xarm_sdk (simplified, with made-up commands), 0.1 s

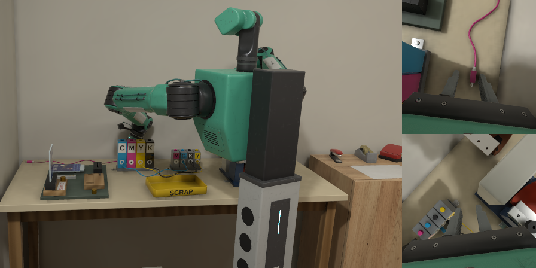R 440 -151 181, 23 -36 -91, -84 -55 0, 28. L 742 160 20, 14 39 -91, 94 -35 -1, 40. Base. Camera -1183 1019 637, 81 -55 -22, -55 -83 6
right.set_servo_cartesian([440.2, -151.1, 181.4, 179.9, -25.1, -56.8])
right.set_gripper_position(219)
left.set_servo_cartesian([742.0, 159.5, 20.0, -179.7, -24.6, 69.6])
left.set_gripper_position(312)
base.move(0.0, 0.0, 0.0)

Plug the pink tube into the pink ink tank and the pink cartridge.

right.set_servo_cartesian([440.0, -151.3, 181.5, 179.9, -25.1, -56.8])
left.set_servo_cartesian([742.1, 160.4, 12.9, -179.8, -24.6, 69.6])
